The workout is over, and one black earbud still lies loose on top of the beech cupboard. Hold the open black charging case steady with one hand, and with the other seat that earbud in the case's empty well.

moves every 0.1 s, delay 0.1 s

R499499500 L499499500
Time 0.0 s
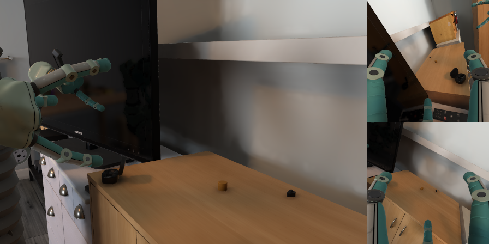C511 R458523385560510579579509439142t500418647i571541647m429541647e412586342 L429525514583507444445486417142t500582647i571459647m429459647e349583546

R498496500 L499496500
R498489500e501491500 L499489500e500491500
R498480500e501481500 L498480500e500482500
R499471500e501473499 L498471500e501473501
R499469500e502471498 L498469500e502471502
R498470500e503472498 L498470500e502472502
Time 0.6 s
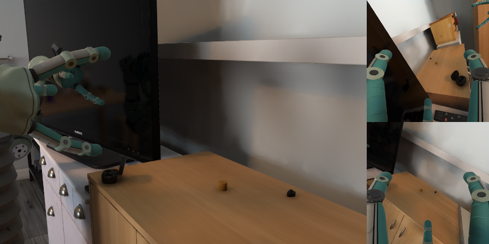C511 R458516385560510579579509439142t500418647i571541647m429541647e413577341 L429518514583507444445486417142t500582647i571459647m429459647e350575547

R498472501e502474500 L499473500e501474500
R498476501e498477502 L499477501e498477498
R499482500e494483505 L499483501e496482496
hold
L498497500
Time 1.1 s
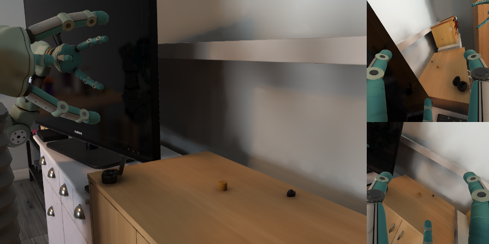C511 R458505385560510579579509439142t500418647i571541647m429541647e412568342 L429508514583507444445486417142t500582647i571459647m429459647e349565546

hold
hold
hold
hold
hold
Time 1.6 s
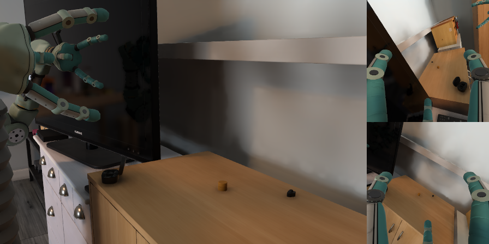C511 R458505385560510579579509439142t500418647i571541647m429541647e412568342 L429508514583507444445486417142t500582647i571459647m429459647e349566546

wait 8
Lt500500499i497502500m503502500
Lt500485504i492505502m508505502
Lt500472507i491505502m509505502
Lt500472506i491505502m509505502
Lt500469502i492504501m508505501
Lt500466496i493504500m507504500
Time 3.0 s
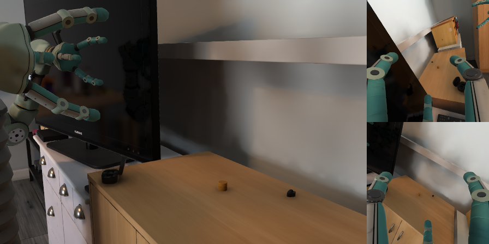C511 R458505385560510579579509439142t500418647i571541647m429541647e412568342 L429508514583507444445486417107t500549653i559466649m441466649e349566546

Lt500466493i494504500m506504500
Lt500467487i494504499m506503499
Lt500470483i494503499m506503499
Lt500473480i494503499m506503499
Lt500477478i494503499m506503499
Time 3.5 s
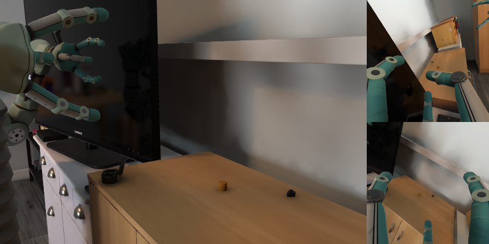C511 R458505385560510579579509439142t500418647i571541647m429541647e412568342 L429508514583507444445486417063t500496633i549471648m451471648e349566546

Lt500482481
Lt500485484
Lt500489487i499501499m501501499
Lt500494487
L498498500t500498493
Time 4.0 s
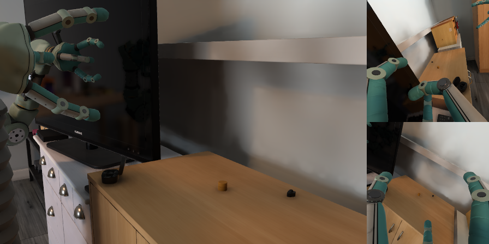C511 R458505385560510579579509439142t500418647i571541647m429541647e412568342 L429508514583507444445486417072t500472607i545474647m455474647e349566546

L497498500t500501496
Lt500501497
Lt500501496
Lt500500496
Lt500500498
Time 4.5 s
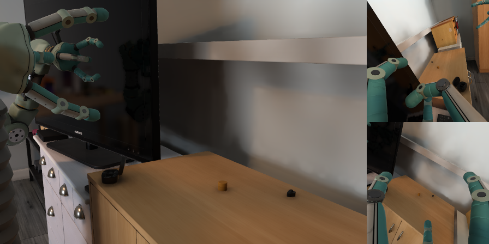C511 R458505385560510579579509439142t500418647i571541647m429541647e412568342 L429508514583507444445486417071t500473599i545474646m455474646e349566546

hold
Le495497505
Lt500500501e485491515
Le476485524
R498499501 Lt500500501e471480528
Lt500500502e471477528
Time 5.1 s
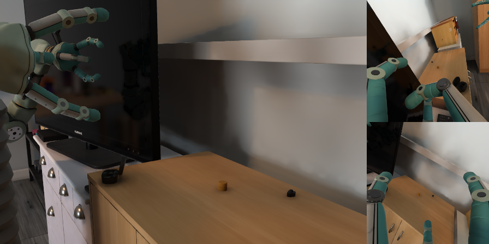C511 R458505385560510579579509439142t500418647i571541647m429541647e412568341 L429508514583508444445486417071t500472600i545474646m455474646e342561553

L498498500t500499502e472474527
Lt500499502e474472525
Le475470524
Le477468523
Le478467521
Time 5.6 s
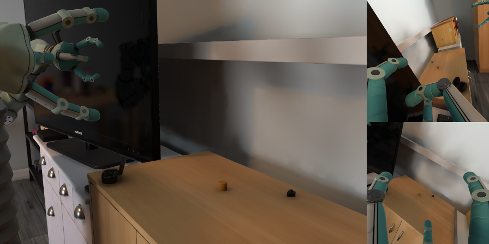C511 R458505385560510579579509439142t500418647i571541647m429541647e412568342 L429508514583507444445486417072t500471602i545474646m455474646e330549564

Le481466520
Le483465518
Le485465516
Le487466514
Le489466512
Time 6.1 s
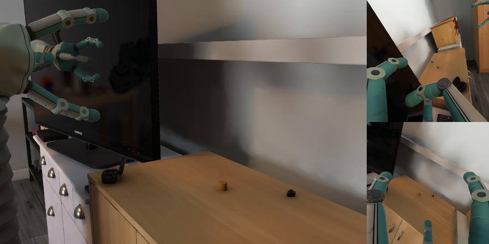C511 R458505385560510579579509439142t500418647i571541647m429541647e412568342 L429508514583507444445486417072t500471602i545474646m455474646e322533572

Le491468510
Le492469509
Le495470507
Le496472506
Le498472505
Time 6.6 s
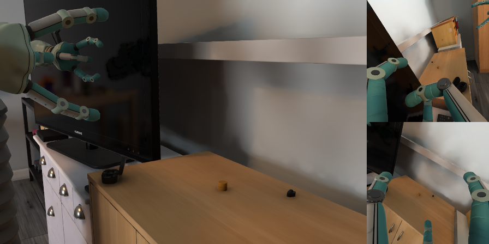C511 R458505385560510579579509439142t500418647i571541647m429541647e412568342 L429508514583507444445486417072t500471602i545474646m455474646e318519576

Le499473504
Le498475504
Le499477503
Le500480502
Le500479502
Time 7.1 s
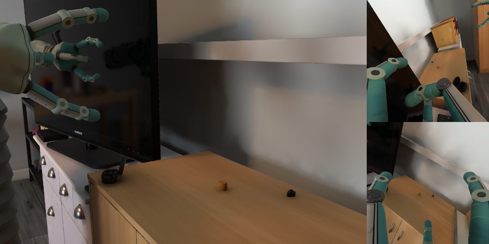C511 R458505385560510579579509439142t500418647i571541647m429541647e412568342 L429508514583507444445486417072t500471602i545474646m455474646e317508578

Le502481501
Le501486501
Le501490501
R502500501500500501500t500507500i494497500m506497500 L500499497499500501500
R509504506500501504500t500512500i490494500m510494500 L504500493496499503500
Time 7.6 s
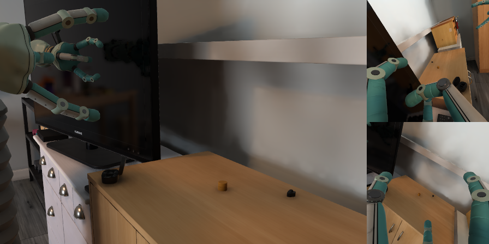C511 R458505385560510579579509439142t500419647i570541647m430541647e412568342 L429507515583507444445486417072t500471602i545474646m455474646e317501578

R520509512499502508500t500511500i490494500m510494500 L508501487492498507500e522459499
R533515519499504512500t500509499i491495499m509495499 L513502481488497512500e532449497
R543520524499505515500t500506500i491495500m509495500 L516505478485495516500e537452495
R549523528499506518500t500505500i490495500m510495500 L517508475483494518500e542457492
R551525529498507518500t500505500i490494500m510494500 L516511474482493518500e544467490
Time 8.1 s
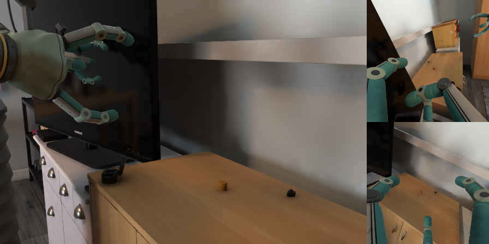C511 R471512393561521576574521435112t500435647i554532647m446532647e417566342 L434509508584511446452465419072t500471602i545474646m455474646e330483577

R551526530498508519500t500507500i490494500m510494500 L514513474482492518500e544476489
R551527530498509518500t500508500i490494500m510494500 L512515474481492517500e543485489
R551527530498510518500t500508500i490494498m510494498 L509517474481492517500e542493489
R551528530498511518500t500508500i490494494m510494494 L507521474481491517500
R551528530498511517500t500509500i490494490m510494490 L505523474481491517500
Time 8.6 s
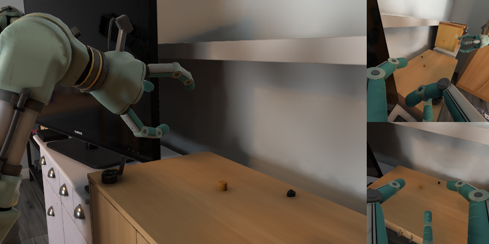C511 R494525406561541568557538427080t500446647i539522646m461522646e430559345 L441516496585519452475433430072t500471602i545474646m455474646e349476572

R550529530498512516500t500509500i489494488m511494488 L503526475481490516500
R550530530498512516500t500512494i490494492m510494492e534477513 L500530476480490515500
R549531530498513516500t500512490i491495496m509495496e534472511 L496533477480490514500
R549532529498514515500t500512488i492496499m508496499e534469512 L493537478481490514500
R548534529498515514500t500511491i495497499m505497499e534472520 L490539479482490513500
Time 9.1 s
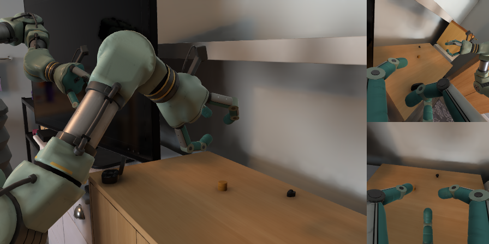C511 R517540419559559555531546417044t500464639i523513633m477513633e445549350 L442530486587526458503412452072t500471602i545474646m455474646e365487568

R548535529498515513500t500508495e534475528 L488540481483490512500
R546536528498515513500t500506499e533477534 L485540484485491510500
R544535527498515512500t500505500e531479539 L484538487487492509500
R540533524498514511500t500505500e528480540 L484536489488493508500
R534530521498513509500t500503500e523482538 L485531491490494506500
